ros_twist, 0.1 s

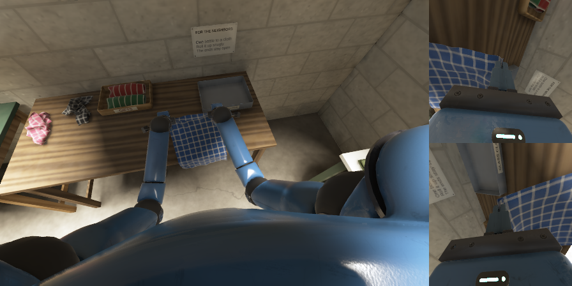R 656 -124 223, 69 0 -73, -73 0 -69, 3. L 656 122 222, 69 0 -73, 73 0 69, 3. Base. Camera 94 -12 928, 47 -9 -88, -19 -98 0

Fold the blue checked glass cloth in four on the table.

right_twist: {linear: {x: 0.105, y: -0.002, z: -0.074}, angular: {x: 0.00, y: -0.03, z: 0.00}}
right_gripper: {position: 0.004}
left_twist: {linear: {x: 0.099, y: -0.001, z: -0.075}, angular: {x: -0.02, y: -0.08, z: 0.00}}
left_gripper: {position: 0.003}
cmd_vel: {linear: {x: 0.000, y: 0.000}, angular: {z: 0.00}}
